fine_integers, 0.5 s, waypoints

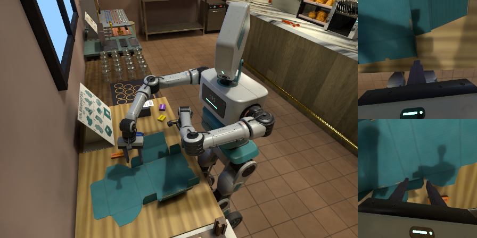R 561 -96 72, -1 0 -100, 91 -42 0, 61. L 253 -90 54, 0 0 -100, -5 -100 0, 0. Base. Camera 681 703 1008, -34 -69 -64, -90 44 0
56099,-9625,7225,-26485,-16883,108,6115,25299,-8963,5406,-31374,738,-22,0,0,0,0

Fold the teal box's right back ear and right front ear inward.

56041,-9724,6246,-26486,-16905,59,6116,25314,-9037,4941,-31411,743,-57,0,-2,0,-1
